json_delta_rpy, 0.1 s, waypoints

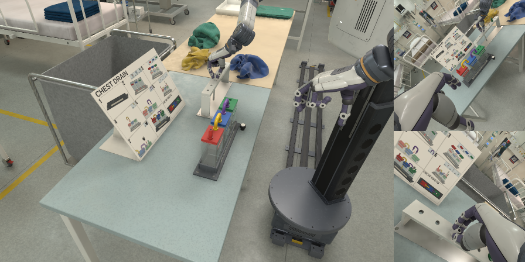R 507 -303 148, 1 0 -100, 80 -59 0, 3, tips 16 36 124, 24 56 125, 6 54 125, -9 40 60, -20 38 56. L 471 326 358, 0 0 -100, -56 83 0, 81, tips 15 2 125, 24 -95 125, 6 -95 126, -10 -40 66, -21 -38 59. Camera 902 741 724, -22 -74 -63, -96 28 0

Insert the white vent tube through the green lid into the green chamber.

{"right": {"position": {"x": -0.2, "y": -0.2, "z": 20.9}, "rotation": {"roll": 0.1, "pitch": 0.5, "yaw": 0.0}, "grip": 0.00, "thumb": {"thumb_x": 0.1, "thumb_y": 8.1, "thumb_z": -2.3}, "index": {"index_x": -1.2, "index_y": -5.1, "index_z": -1.8}, "middle": {"middle_x": -0.1, "middle_y": -4.1, "middle_z": -2.3}, "ring": {"ring_x": -0.1, "ring_y": 0.1, "ring_z": -0.6}, "little": {"little_x": -0.7, "little_y": 1.7, "little_z": -1.0}}, "left": {"position": {"x": -0.2, "y": -0.6, "z": 0.1}, "rotation": {"roll": 0.1, "pitch": 0.0, "yaw": 0.6}, "thumb": {"thumb_x": 0.1, "thumb_y": 0.0, "thumb_z": 0.0}, "index": {"index_x": 0.0, "index_y": -0.2, "index_z": 0.0}, "middle": {"middle_x": 0.0, "middle_y": 0.4, "middle_z": 0.0}, "ring": {"ring_x": 0.0, "ring_y": 0.1, "ring_z": 0.0}, "little": {"little_x": 0.6, "little_y": -0.2, "little_z": -0.4}}}
